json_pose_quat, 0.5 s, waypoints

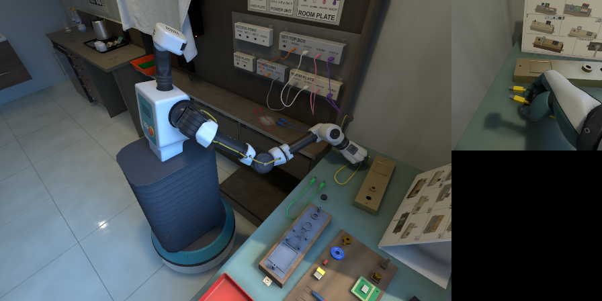R 644 -601 815, 57 0 -82, 1 -100 0, 10, tips 15 29 124, 15 64 125, 6 44 74, -10 40 66, -22 39 60. Base. Camera -278 -894 1643, 41 61 -68, 79 -61 -7
{"arm": {"position": [0.644, -0.601, 0.815], "rotation": [0.001, -0.954, -0.004, -0.298], "gripper": 0.010, "thumb": [0.015, 0.029, 0.124], "index": [0.015, 0.064, 0.125], "middle": [0.006, 0.044, 0.074], "ring": [-0.010, 0.040, 0.066], "little": [-0.022, 0.039, 0.060]}, "base": [0.000, 0.000, 0.000]}

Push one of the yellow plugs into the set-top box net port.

{"arm": {"position": [0.647, -0.599, 0.814], "rotation": [0.001, -0.954, -0.004, -0.299], "gripper": 0.003, "thumb": [0.015, 0.034, 0.124], "index": [0.016, 0.059, 0.125], "middle": [0.006, 0.043, 0.074], "little": [-0.021, 0.039, 0.060]}}
